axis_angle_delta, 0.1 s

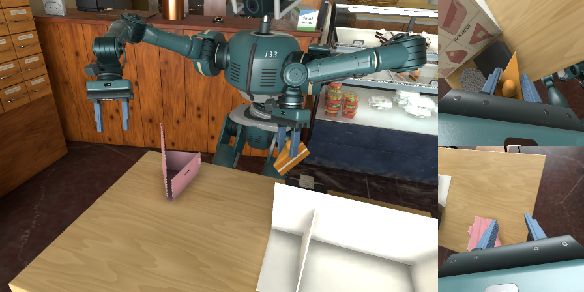R 631 -210 229, 41 30 -86, 51 -86 -5, 56. L 428 221 170, 26 13 -96, -60 -75 -27, 44. Base. Camera 1163 334 602, -79 -35 -51, -42 91 4

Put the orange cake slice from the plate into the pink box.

right position: 0.0 0.0 0.0
left position: 0.0 0.0 0.1; gripper: 4.2
base: -0.5 -3.1 0.7
